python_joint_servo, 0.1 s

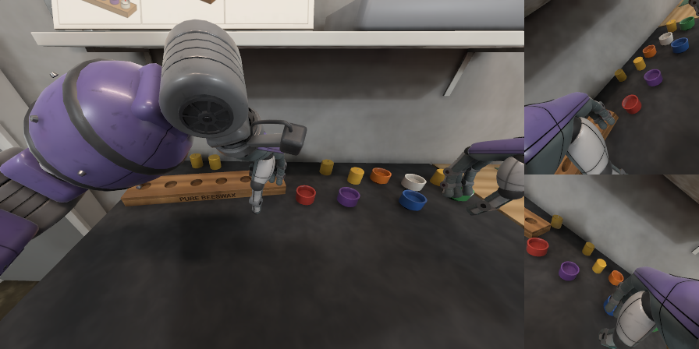R joints 89 95 -28 128 -95 76 -143, 446 -346 128, 1 0 -100, 100 0 1, 25, tips 15 27 124, 21 67 125, 4 67 126, -12 67 122. L joints 121 27 -61 122 64 -99 61, 478 -9 116, 0 0 -100, -91 42 0, 74, tips 15 -3 124, 24 -92 125, 6 -94 125, -10 -40 66. Torso joints 236. Base. Head 0 35. Camera 223 0 334, 82 0 -57, 0 -100 0
right.servo_j([1.553, 1.660, -0.485, 2.233, -1.651, 1.328, -2.501])
right.gripper.move(0.025)
right.move_thumb(0.015, 0.027, 0.124)
right.move_index(0.021, 0.067, 0.125)
right.move_middle(0.004, 0.067, 0.126)
right.move_ring(-0.012, 0.067, 0.122)
left.servo_j([2.117, 0.464, -1.069, 2.133, 1.122, -1.735, 1.056])
left.gripper.move(0.074)
left.move_thumb(0.015, -0.003, 0.124)
left.move_index(0.024, -0.092, 0.125)
left.move_middle(0.006, -0.094, 0.125)
left.move_ring(-0.010, -0.040, 0.066)
torso.move(0.236)
base.move(0.000, 0.000, 0.000)
head.move(0.001, 0.612)

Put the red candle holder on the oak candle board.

right.servo_j([1.552, 1.661, -0.488, 2.233, -1.651, 1.325, -2.502])
right.move_thumb(0.015, 0.026, 0.124)
left.servo_j([2.116, 0.376, -1.126, 2.002, 1.051, -1.678, 1.024])
left.gripper.move(0.066)
left.move_thumb(0.015, -0.005, 0.124)
left.move_index(0.024, -0.089, 0.125)
left.move_middle(0.006, -0.090, 0.125)
left.move_ring(-0.011, -0.040, 0.066)
